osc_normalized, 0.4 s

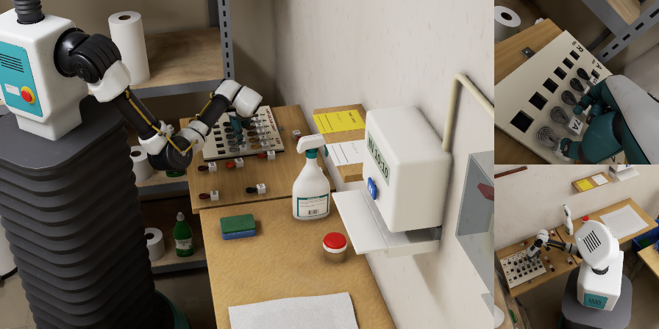R 473 -272 876, 3 3 -100, 68 73 5, 23, tips 15 21 124, 15 73 125, 6 44 74, -10 40 66, -21 39 60. Base. Camera -1058 -1338 2092, 67 46 -58, 53 -85 -5

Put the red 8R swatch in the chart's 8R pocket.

[-0.381, -0.264, -0.040, -0.006, 0.000, 0.084, 0.52, 0.000, 0.000, 0.000, 0.000, 0.000, 0.000, 0.000, 0.000, 0.000, 0.000, 0.000, 0.000, 0.000, 0.000, 0.000, 0.000, 0.000, 0.000]
